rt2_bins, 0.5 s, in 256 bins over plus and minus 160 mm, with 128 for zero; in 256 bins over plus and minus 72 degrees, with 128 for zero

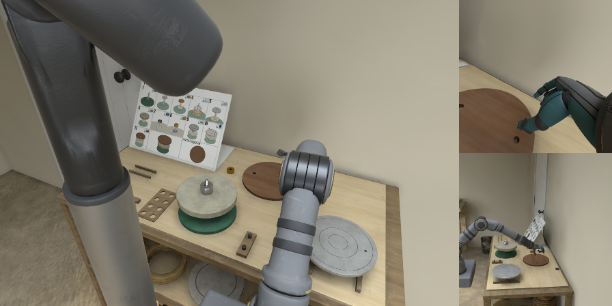R 677 109 106, 25 36 -90, 97 -8 24, 36, tips 13 6 105, 13 73 105, 5 36 63. Base. Camera -192 -19 701, 77 33 -55, 40 -91 2

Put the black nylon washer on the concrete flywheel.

0 191 77 108 105 111 110 140 128 128 128 128 128 128 128 128 128 128 128 128
